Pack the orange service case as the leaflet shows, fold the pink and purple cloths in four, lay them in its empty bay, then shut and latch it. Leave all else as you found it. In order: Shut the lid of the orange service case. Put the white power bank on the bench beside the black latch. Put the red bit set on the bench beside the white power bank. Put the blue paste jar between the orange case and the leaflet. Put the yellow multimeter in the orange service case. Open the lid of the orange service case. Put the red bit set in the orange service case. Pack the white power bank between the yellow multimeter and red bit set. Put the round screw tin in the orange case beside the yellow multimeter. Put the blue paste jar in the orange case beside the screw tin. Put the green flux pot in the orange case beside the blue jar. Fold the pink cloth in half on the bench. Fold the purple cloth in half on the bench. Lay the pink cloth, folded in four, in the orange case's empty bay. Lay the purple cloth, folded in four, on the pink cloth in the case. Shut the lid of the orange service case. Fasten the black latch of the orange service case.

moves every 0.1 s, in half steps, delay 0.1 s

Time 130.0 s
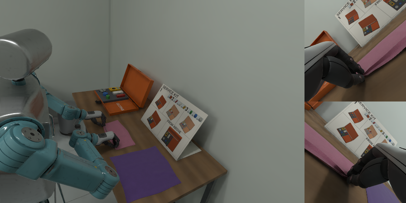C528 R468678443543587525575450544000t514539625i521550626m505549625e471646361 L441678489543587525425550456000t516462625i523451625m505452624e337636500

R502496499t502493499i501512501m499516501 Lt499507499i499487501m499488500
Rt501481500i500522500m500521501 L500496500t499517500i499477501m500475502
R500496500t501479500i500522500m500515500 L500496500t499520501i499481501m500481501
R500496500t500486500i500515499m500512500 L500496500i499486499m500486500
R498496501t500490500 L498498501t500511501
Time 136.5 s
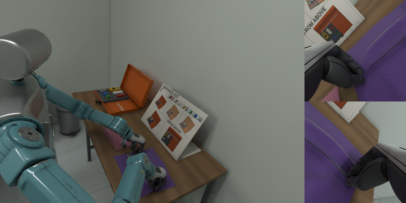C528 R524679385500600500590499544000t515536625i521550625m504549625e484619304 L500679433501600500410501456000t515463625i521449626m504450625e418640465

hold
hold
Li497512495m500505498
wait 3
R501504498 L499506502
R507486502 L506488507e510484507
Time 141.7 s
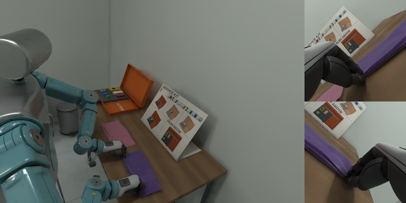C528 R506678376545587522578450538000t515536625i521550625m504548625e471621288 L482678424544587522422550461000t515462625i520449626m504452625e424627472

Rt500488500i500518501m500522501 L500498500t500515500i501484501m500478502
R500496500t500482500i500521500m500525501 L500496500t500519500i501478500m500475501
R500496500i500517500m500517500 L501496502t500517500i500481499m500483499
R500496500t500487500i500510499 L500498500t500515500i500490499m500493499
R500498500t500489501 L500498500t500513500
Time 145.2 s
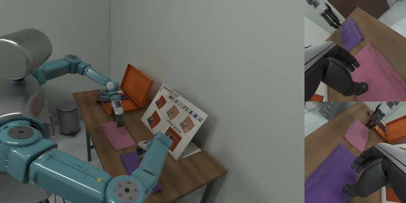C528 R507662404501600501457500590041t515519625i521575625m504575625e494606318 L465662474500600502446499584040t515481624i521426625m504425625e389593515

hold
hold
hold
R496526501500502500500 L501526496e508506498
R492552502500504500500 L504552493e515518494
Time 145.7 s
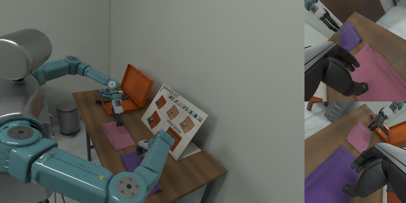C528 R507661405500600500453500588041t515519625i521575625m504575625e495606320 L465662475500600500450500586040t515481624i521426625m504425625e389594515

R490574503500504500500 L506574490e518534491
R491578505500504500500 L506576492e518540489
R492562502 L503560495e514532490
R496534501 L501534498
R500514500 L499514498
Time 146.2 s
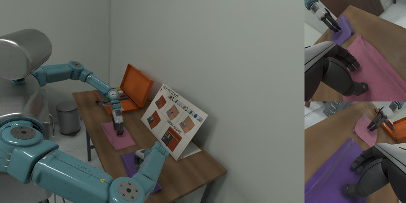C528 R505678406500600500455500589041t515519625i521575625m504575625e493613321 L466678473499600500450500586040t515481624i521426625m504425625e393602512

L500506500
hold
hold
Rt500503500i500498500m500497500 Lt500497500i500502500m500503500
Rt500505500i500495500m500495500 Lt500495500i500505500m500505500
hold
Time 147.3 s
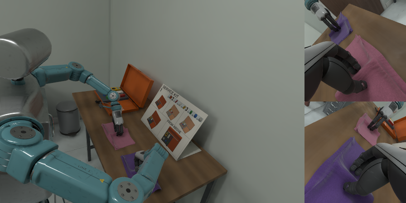C528 R505679406500600500456500590027t515524625i521566625m504566625e493614322 L466679473500600500450500586026t515476625i521434625m504435625e394603512

Rt500507500i500495500m500495500 Lt500494500i500505500m500505500
Rt500507499i500495500m500495500 Lt500494500i500505500m500505500
Rt500507499i500495500m500495500 Lt500494500i500505500m500505500
Rt500507500i500495500m500495500 Lt500493500i500505500m500505500
Rt500505500i500494500m500495500 Lt500493499i500506500m500505500
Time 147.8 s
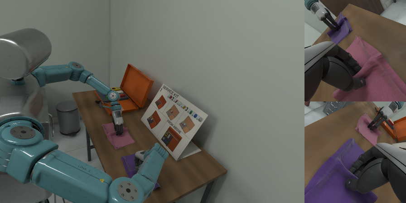C528 R505679406500600500456500590011t515532624i521559626m504558625e493614322 L466679473500600500449500586012t515469625i521442626m504442625e394603512

Rt500505500i500494500m500495500 Lt500492499i500506500m500505500
Rt500507499i500493499m500494499 Lt501493500i500506500m500505500
Rt500503499i500493499m500493499 Li500506499m500506500
Ri500497499m500493499 Lt500498499m500506499
Rm500493499 Lt501492498i500506498m500503499
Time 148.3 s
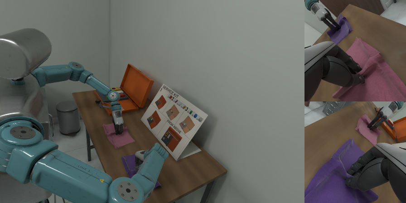C528 R505679406500600500456500590005t515533625i522554627m504552626e493614322 L466679473500600500450500586002t515465626i521447626m504448626e394603512

Rt501509498i499494498m500498499 Lt501486496i499509497m501503498
Rt501514496i499491497m501498497 Lt502481494i499511496m501504497
Rt501517495i499489496m501497497 Lt502480494i498512495m501505497
hold
Rt501515495 Lm500506497
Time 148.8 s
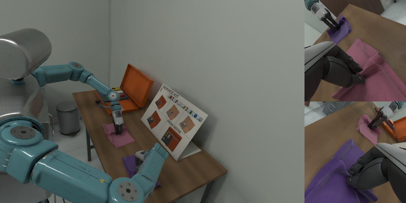C528 R505679406500600500456500590000t515536624i522551626m504551625e493614322 L466679473500600500450500586001t514464626i521448626m505449626e394603512

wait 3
R499502498 L499504502
R499482498 L499484502
R500456500 L499460502
R501426502 L500432500
R498412501e509456489 L499416498e488454508
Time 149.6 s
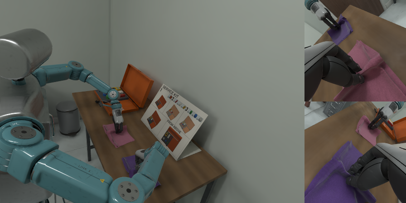C528 R505675406500600500455500590000t515537624i522551626m504551626e493612321 L466675473500600500450500586000t514463626i521448626m504448626e392601513

R500408500 L500410500e490450507
R502408499 L500410500e489454505
R500406500500504500500 L500410500e490458503
R500412500500508500500 L504414501500496500500e490458501
R506432498501520502500 L515430500500484500500
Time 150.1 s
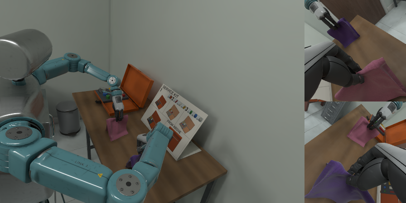C528 R505651406501600500456500590000t515537624i522551626m504551626e495601318 L466652473500600500450500586000t514463626i521448626m504448626e389589514

R510454497501530502500 L525448499500472500500
R509474495498536501500 L531468499498466501500
R510484497500538500500 L534482501498464501500
R510492497500538500500 L534490503500462500500
R510494497500538500500 L534492501500462500500
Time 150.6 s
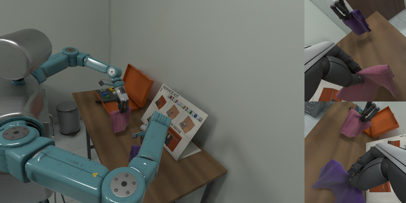C528 R507639405500600500482500598000t515537624i522551626m504551626e494596314 L472639473500600500430500572000t514463626i521448626m504448626e390581513

R510494497500538500500 L534494501500464500500e515470487
R510494497500538500500 L534494501502464499500e516466485
R510494497500538500500 L534494501502464499500e520468482
R510494497500538500500 L532494501500464500500e521466479
R509494495500538500500 L532494503499462498500e524466476
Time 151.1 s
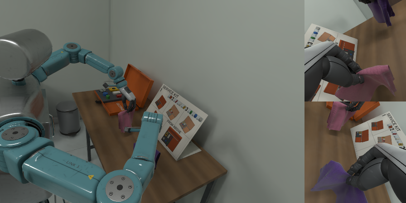C528 R510637404500600500517500599000t515537624i522551626m504551626e493593310 L481638474500600500410500544000t514463626i521448626m504448626e394573510

R509494495500538500500 L534494501499462498500e528468473
R510494497500538500500 L534494501500462500500e529470471
R510492497500538500500 L534492501500462500500e528478473
R510494497500538500500 L532496501500464500500e529492477
R510494497500538500500 L534494501500464500500e527494478
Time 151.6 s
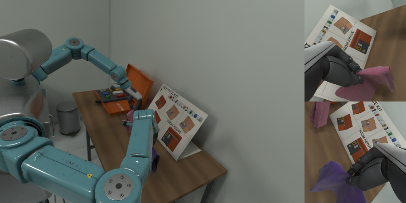C528 R512635403500600500550500587000t515537624i522551626m504551625e493592310 L490636474500600500401500511000t514463626i521448626m504448626e401566503

R510494497500538500500 L534494501500462500500e532492472
R510492497500538500500 L533492499500462500500e532488468
R510494497500538500500 L531494499500464500500e533486463
R510494497500536500500 L534494501502464499500
R508496498500530500500 L534496501502464499500
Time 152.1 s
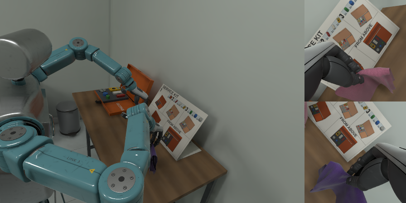C528 R515633402500600500577500564000t515537624i522551625m504551625e494590313 L499634474500600500403500478000t514463625i521448626m504448626e410563495

R506496498499522498500 L532494501499464498500
L525496501499472498500
R500498500500504500500 L516496499500480500500
L508498500e510508493
L502498499500496500500
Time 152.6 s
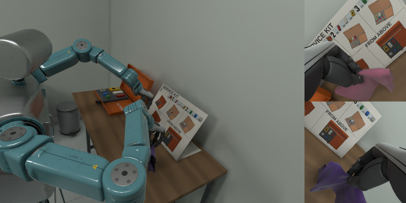C528 R516633402500600500587500550000t515537624i522551625m504551626e495590316 L506633474500600500413500451000t513463625i521448626m504448626e418563487

L501500502
hold
hold
hold
hold
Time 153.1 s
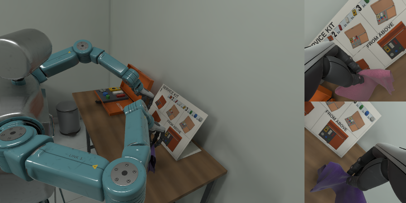C528 R516633402500600500587500550000t515537624i522551625m504551626e495590316 L506633474500600500414500450000t513463625i521448626m504448626e418564487

B501503500
B502510500
B504520500
B507530501
B509539501
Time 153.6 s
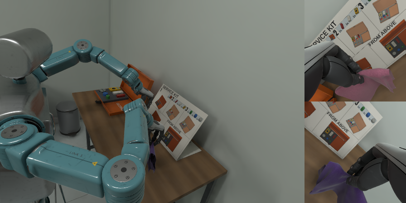C528 R515633406500600500587500550000t515537624i522551625m504551626e493590320 L505633478500600500413500450000t513463625i521448626m504448626e417564491

B511546501
B512552501
B513558501
B514562501
B515564501
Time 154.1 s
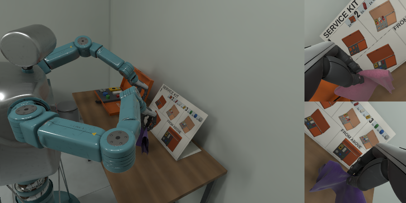C528 R507633433500600500587500550000t515537624i522551625m504551626e486590347 L497633505500600500414500450000t513463625i521448626m504448626e408564517

B515564501
B514563501
B514560501
B513556501
B512551501
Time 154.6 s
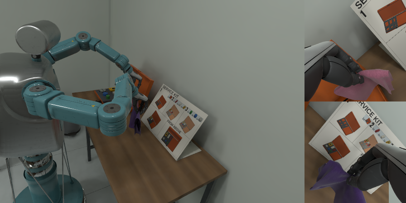C528 R496633468500600500586500550000t515537624i522551625m504551626e475590382 L485633541500600500414500449000t513463625i521448626m504448626e397564552

B510545501
R499500498 B508538501
B506529500
B505519500
B503509500
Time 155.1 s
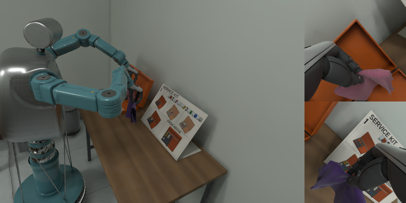C528 R488633493500600500586500551000t515537624i522551625m504551626e467590407 L477633565500600499414500449000t513463625i521448626m504448626e389564577

hold
hold
hold
hold
hold
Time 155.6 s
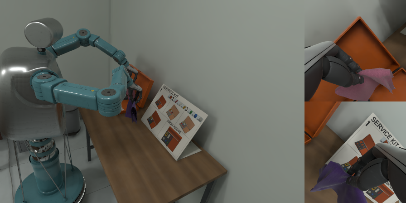C528 R488633494500600500586500551000t515537624i522551625m504551626e467590408 L477633566500600500414500449000t513463625i521448626m504448626e389564577

hold
hold
L500504500
L500524500e504516505
L499546498e508536512
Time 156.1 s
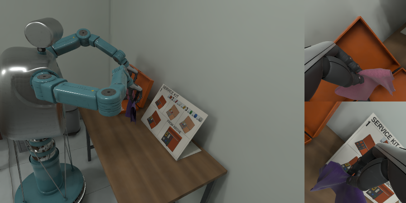C528 R488633494500600500586500551000t515537624i522551625m504551626e467590408 L477633566500600500414500449000t513463625i521448626m504448626e389564577

L498564499e508548514
L493574498501500498500e505552517
L482572488506500492500e501542516
L467566480511500487500e496530516
L455558473511500480500e494520514
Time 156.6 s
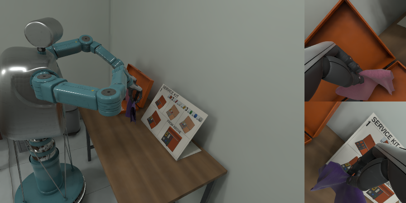C528 R488633494500600500586500551000t515537624i522551625m504551626e467590408 L475650565502600501414503449000t513463625i521448626m504448626e391576581

L447552467512500478500e495522512
L443552468514500477500e500532508
L445550468514500475500e501554510
L445550466514500475500e501572510
L447548467512500478500e501572504
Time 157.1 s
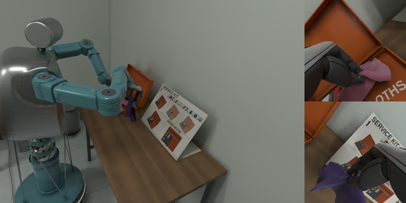C528 R488633494500600500586500551000t515537624i522551625m504551626e467590408 L461665557524596515418528451000t513463625i521448626m504448626e389588585

L449544469511500480500e499576498
L454540469510500483500e499574496
L460536476509500487500e495568495
L467528480506500492500e491558496
L480514489503500495500e493534498
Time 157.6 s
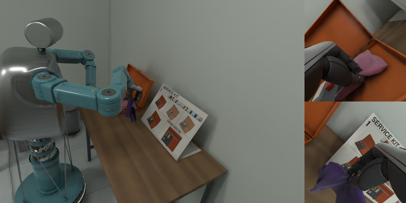C528 R488633494500600500586500551000t515537624i522551625m504551626e467590408 L450675550539590522423545454000t513463625i521448626m504448626e389603585

Le496514501
L500504500
hold
hold
R494500524 Lt503484494i500511496m500505497
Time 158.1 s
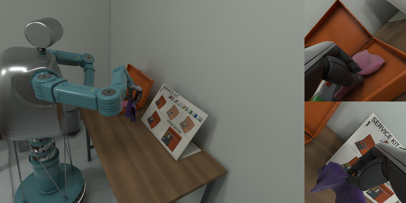C528 R488633494500600500586500551000t515537624i522551625m504551626e467590408 L448676548541588524424547455000t513463625i521448626m504448626e388608585

R490502553 L501502502t502498498i501497500m500493500
R484504582 L501500502t501522501i501476502m500475501
R480504597 L501498502t501530500i499467500m500465499
R476504607e508494608 L500496500t501533500i499469499
R477504608 L498502501501500502500t501534497
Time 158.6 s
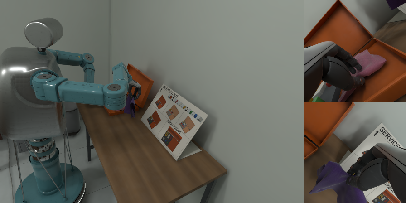C528 R485633509500600500586500551000t515537624i522551625m504551626e471590424 L448675549541588524425547455030t515471625i522428628m504425627e388607585

R477504610 L498504501t501532496
R479504608 L496504499t500531496i500498499
R479504608 L495490497t501527496
R477504608e466496605 L491476498t501523496
R477504608e456494602 L490458507501502502500t501517497e492464515
